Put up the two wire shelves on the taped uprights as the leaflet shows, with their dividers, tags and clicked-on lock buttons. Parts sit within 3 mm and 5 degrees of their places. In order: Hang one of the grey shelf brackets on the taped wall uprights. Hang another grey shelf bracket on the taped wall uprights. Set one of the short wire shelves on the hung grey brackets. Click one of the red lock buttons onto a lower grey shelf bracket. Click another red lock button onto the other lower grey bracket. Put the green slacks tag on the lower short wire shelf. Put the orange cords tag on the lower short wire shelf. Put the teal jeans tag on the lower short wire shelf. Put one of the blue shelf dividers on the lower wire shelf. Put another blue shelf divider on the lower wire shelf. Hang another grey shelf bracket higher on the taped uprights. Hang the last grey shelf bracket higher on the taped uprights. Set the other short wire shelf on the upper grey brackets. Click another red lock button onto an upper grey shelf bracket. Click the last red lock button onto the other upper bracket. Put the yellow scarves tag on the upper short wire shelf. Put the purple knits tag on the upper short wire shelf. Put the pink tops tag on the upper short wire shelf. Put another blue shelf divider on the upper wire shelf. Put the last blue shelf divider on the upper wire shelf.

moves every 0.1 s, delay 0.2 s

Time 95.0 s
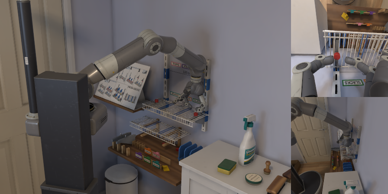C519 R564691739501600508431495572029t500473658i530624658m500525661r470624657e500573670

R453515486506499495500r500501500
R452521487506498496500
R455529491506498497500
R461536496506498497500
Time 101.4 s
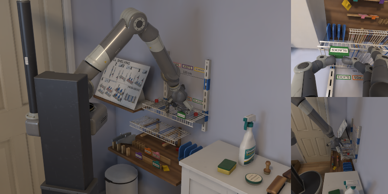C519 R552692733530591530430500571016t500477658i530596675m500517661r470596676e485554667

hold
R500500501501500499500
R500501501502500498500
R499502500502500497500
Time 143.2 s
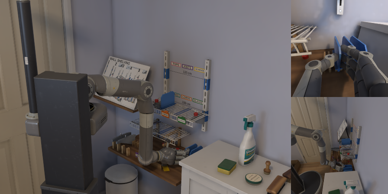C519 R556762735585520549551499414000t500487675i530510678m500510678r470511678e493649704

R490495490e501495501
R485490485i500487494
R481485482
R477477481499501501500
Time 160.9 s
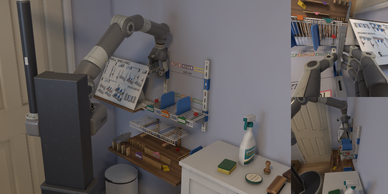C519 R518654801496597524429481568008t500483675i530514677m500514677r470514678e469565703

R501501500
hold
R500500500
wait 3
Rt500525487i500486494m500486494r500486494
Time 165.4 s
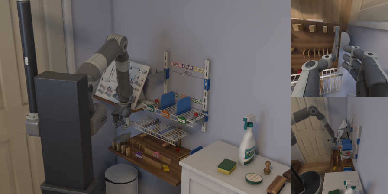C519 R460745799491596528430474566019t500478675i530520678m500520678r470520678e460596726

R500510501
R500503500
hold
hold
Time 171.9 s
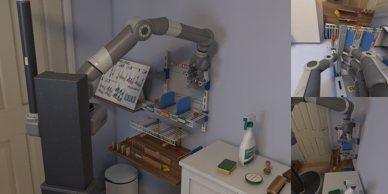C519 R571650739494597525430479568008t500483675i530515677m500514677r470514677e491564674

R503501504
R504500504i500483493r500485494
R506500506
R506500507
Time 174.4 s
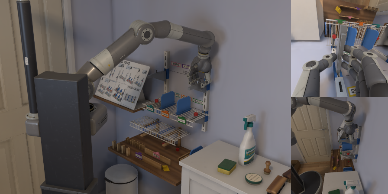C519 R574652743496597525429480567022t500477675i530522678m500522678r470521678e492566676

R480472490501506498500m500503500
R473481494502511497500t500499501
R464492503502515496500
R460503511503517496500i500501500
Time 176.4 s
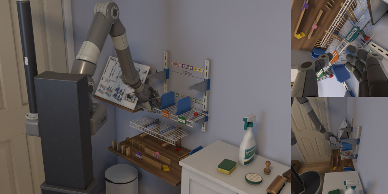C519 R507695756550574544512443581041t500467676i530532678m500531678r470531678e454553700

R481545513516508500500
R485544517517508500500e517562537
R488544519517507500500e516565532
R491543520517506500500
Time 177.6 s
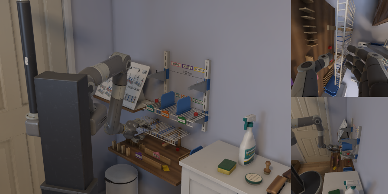C519 R497745779567539564528408527041t500467676i530532678m500531678r470531678e465620729

hold
hold
R504501503
R508503506500499500500
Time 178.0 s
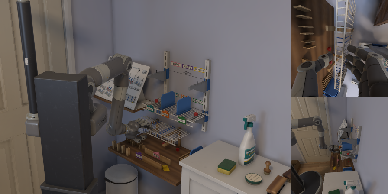C519 R498745780566539564528408527041t500467676i530532678m500531678r470531678e465620728

R509504508
R508505508
R507504508
R507504507
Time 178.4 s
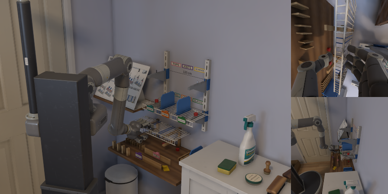C519 R501746782566539564528408527041t500467676i530532678m500531678r470531678e466622728

hold
hold
hold
R500500500
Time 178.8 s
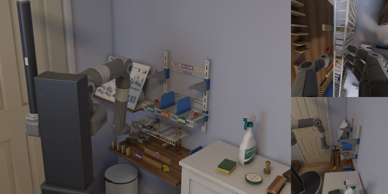C519 R503748785566539564528408527041t500467676i530532678m500531678r470531678e466623728

Rt500505500i500496500m500497500r500496500
Rm500496500r500495500
Rt500506500i500496500r500495500
Rt500500499i500496500m500496500r500495500
Ri500496500m500496500r500499500
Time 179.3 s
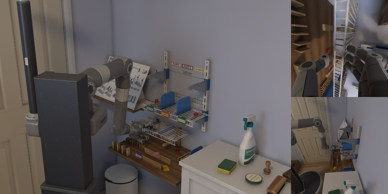C519 R503748785566539564528408527036t500470676i530529678m500528678r470528678e466623728

Ri500500501
Ri500501500m500496500r500501500
Rt500516495i500492497m500494498r500491497
Rt500531487i500483494m500485495r500482494
Rt500542479i500477492m500478491r500476491
R500499500t500538481
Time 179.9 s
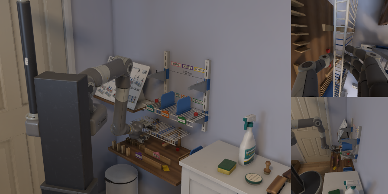C519 R503747785566539565528408527019t500480672i530523677m500522677r470523677e466623728

R499496499499500501500t500530484i500480493m500481493r500479492
R498488497498500502500
R496479492498500502500
R496474486496500503500
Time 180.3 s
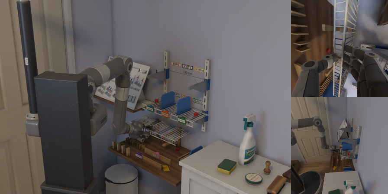C519 R503745784565541564529409529015t500481672i530520676m500519676r470520677e466619728

R497470474492500506500
R498466464489499509500
R499466457488499510500e509436474
R500467455487499510500e507439469
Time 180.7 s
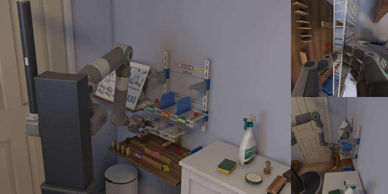C519 R501732771558557558540418541015t500480672i530520676m500519677r470520676e468598723

R500468455487498510500
R499466455487499510500
R498462457489500510500
R497459462491500510500
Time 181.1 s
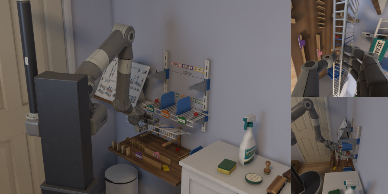C519 R499718751547576546551435556015t500480673i530520676m500519677r470520676e469571708

R495456469493500510500
R494453474495501510500
R493450478496501510500
R494448481496501509500
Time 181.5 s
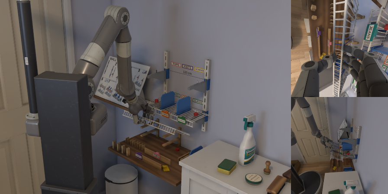C519 R496699737534586538561449561015t500480673i530520676m500519677r470520676e461548687

R498446485498501507500
R502445490500501504500
R505444493502501500500
R506444496503501498500
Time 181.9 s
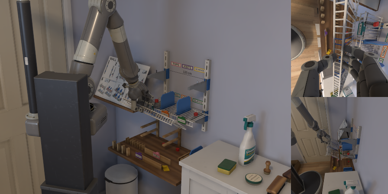C519 R495676731526590536566457561015t500480673i530520676m500519677r470520676e446533665

R506444496504501496500
R505444496504501495500
R505444496504502494500
R506445498505502493500
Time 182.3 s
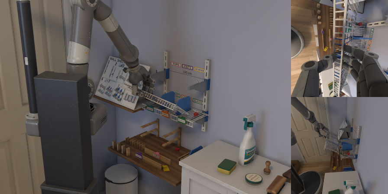C519 R497655730530587539565451559015t500480672i530520676m500519677r470520676e428528648

R509450502505501491500
R513458507506500490500
R520473515508499489500
R525487521510498488500
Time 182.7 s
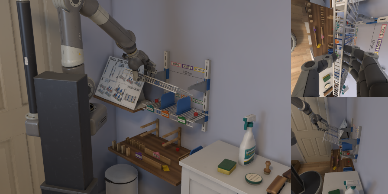C519 R502632731542578546557437553015t500480673i530520676m500519677r470520676e416527637

R523499522511498488500
R518506520510499489500
R515510519509500490500
R515516521509502489500
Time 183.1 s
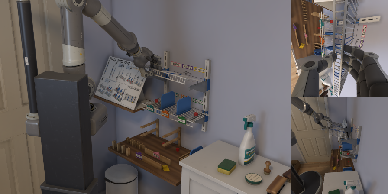C519 R512633741553563557545422544015t500480673i530520676m500519677r470520676e422527643

R515523524509503489500
R515523522507503490500e545510534
R514517521506501493500e540511529
R515510516504501495500e530510522
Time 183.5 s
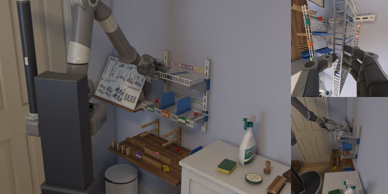C519 R518640750562549561535413534015t500480673i530520676m500519677r470519676e438530656

R512507513503500496500e522509517
R508503508e513506510
Re504503503
hold
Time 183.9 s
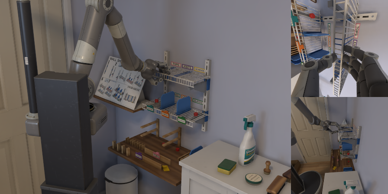C519 R524644755565543563531410530015t500480673i530520676m500519677r470519676e448533663

hold
hold
R500500500501500499500
R500501500
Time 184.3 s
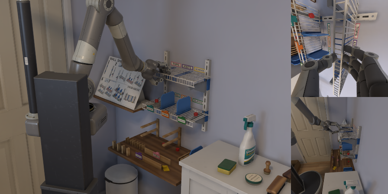C519 R524644755565543563531410530015t500480673i530520676m500519677r470519676e448533663

R501505501
R502510502500501499500
R502513502
R501512501501501499500
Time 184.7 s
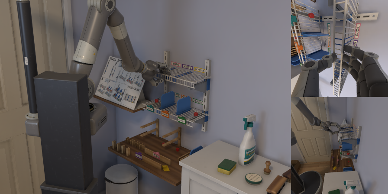C519 R524646756565543563531410529015t500480673i530520676m500519677r470519676e451535665

R500511500
R499510499
R499508500
R500505500
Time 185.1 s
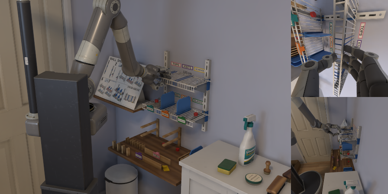C519 R524652756566542562531409529015t500480673i530520676m500519677r470519676e455537669

R500502499
hold
hold
R500499500
hold
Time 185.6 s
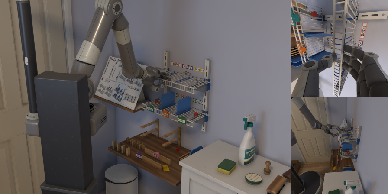C519 R525653756566542562530409529015t500480673i530520676m500519677r470519676e457538670

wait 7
R500500500500500500500t500529485i500484494m500485494r500483494
Rt500515494i500494498m500495498r500493498
Rt500495502i500506501m500507501r500506501
Rt500486503i500512501m500512501r500512501
Rt500484503i500513501m500513501r500513501
Rt500484503i500508501m500508501r500508501
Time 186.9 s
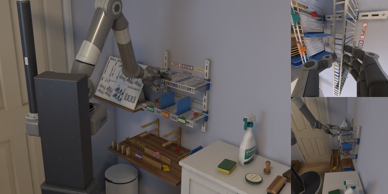C519 R524653756566542562530409529030t500474674i530527677m500527678r470527677e456538670

Rt500493501m500503500
Rt500499500i500500501r500500501
Ri500499500r500499500
Rt500502500i500499500
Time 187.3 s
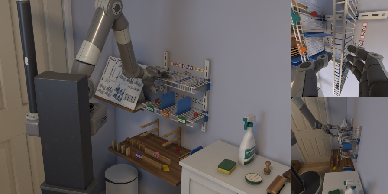C519 R525653756566542562530409529043t500465676i530532678m500532678r470532678e457538670

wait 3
R494497494
R489494489
R486492487
R488492488
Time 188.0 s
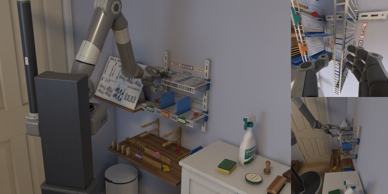C519 R522652754566542562530409529043t500466676i530532678m500532678r470531678e454536668

R493496493
hold
hold
hold
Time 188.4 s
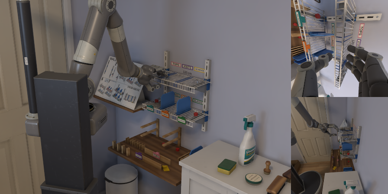C519 R519650751566542562530409529043t500466676i530532678m500532678r470531678e450534666

Ri500501500r500501500
Rt500491503i500513503m500508503r500513503
Rt500472506i500540504m500527505r500540504
Rt500454503i500574490m500546502r500573490
Rt500452497i500567483m500548497r500569482
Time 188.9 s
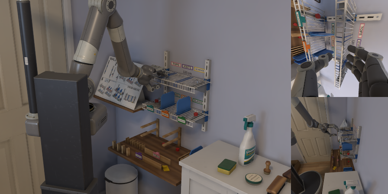C519 R519650751566542562530409529052t500462678i530540680m500537680r470539680e450534666

Rt500466495i500549477r500545481
Rt500481495m500515496
Rt500491497i500513490r500513490
hold
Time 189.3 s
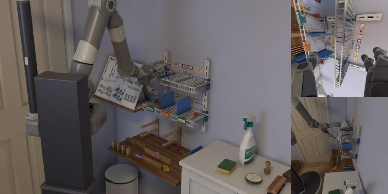C519 R519650751566542562530409529152t500412678i530619662m500589679r470615665e450534666

R499501500
R496507499499502500500r500502498
R491515499499503500500
R483527498498506500500
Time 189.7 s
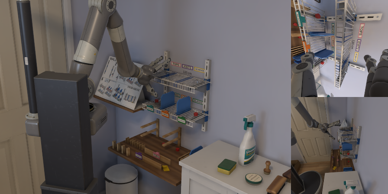C519 R519650751566542562531409529152t500408676i530625657m500590678r470624658e451535667

R478537495497508500500
R477545492496507500500
R481549490496505501500
R488551491496503502500e527533537
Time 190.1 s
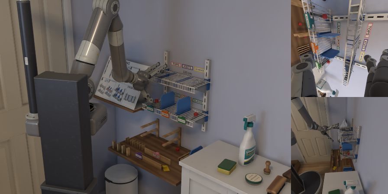C519 R510666748572545553534411529152t500407676i530625657m500590678r470624657e456542680

R495553492496500503500
R499554491496498504500
R501554489496497505500
R502553488497497506500e532540516
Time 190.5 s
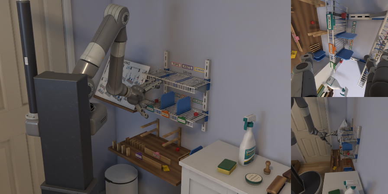C519 R506687745571550549537413533152t500407676i530625657m500590678r470624657e469558695

R502553488497496506500e532541511
R502553487497495505500e530543509
R502553487497495505500e528543507
R503552489497495505500e525542505
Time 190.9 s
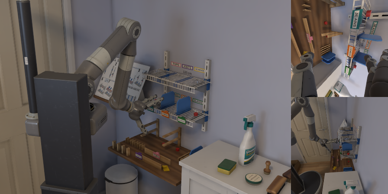C519 R507711740565557550542418540152t500407676i530625657m500590678r470624657e482576701

R506550490497496505500e522540502
R510544494497496505500e518532499
R516535501497495505500
R526524511497495504500
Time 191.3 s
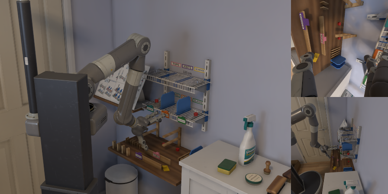C519 R509735735556565552545424547152t500407676i530625657m500590678r470624657e492594702

R535514520498495503500
R542505526499495501500
R544501529501495498500
R541498532505494495500
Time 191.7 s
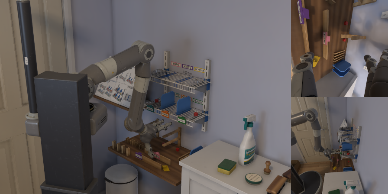C519 R521743742550568554544427552152t500407676i530625657m500590678r470624657e494598701

R536497533508493494500
R528499531512493492500
R520501529515493491500
R515503528517492492500
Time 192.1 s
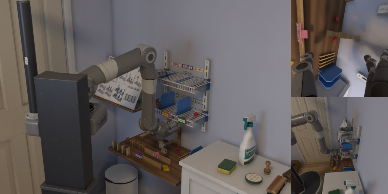C519 R539742756549559564533420549152t500407676i530625657m500590678r470624657e499605698

R513502527517492492500
R511501525516492492500
R509499523515493493500
R507497517512495495500
